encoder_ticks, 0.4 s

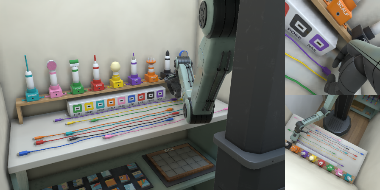R joints 20 24 90 1 -73 -21, 706 -225 28, 4 -23 -97, 100 -6 5, 10, tips 23 36 129, 24 77 130, 8 53 90, -14 49 80. Torso joints 664. Base. Camera -456 454 533, 87 -36 -35, -38 -92 -2
2279,2322,3076,2055,1221,1807,10,23,36,129,24,77,130,8,53,90,-14,49,80,664,0,0,2048

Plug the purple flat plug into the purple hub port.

2282,2313,3033,2083,1293,1804,10,23,36,129,24,77,130,8,53,90,-14,49,80,664,0,0,2048
